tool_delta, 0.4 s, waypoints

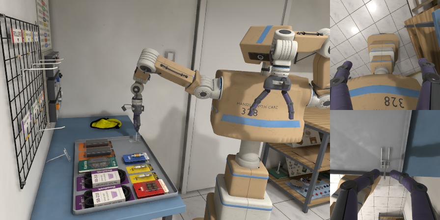R -134 478 1227, 1 100 0, -35 1 94, 18, tips 0 -18 146, 0 17 147. L 418 227 815, 0 100 0, -100 0 9, 126, tips 0 75 146, 0 -74 147. Base. Camera 566, 2 28 96, 100 -7 0

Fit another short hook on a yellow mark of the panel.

R500500552499501501501t500500500i500501500 L500500500 B500500500
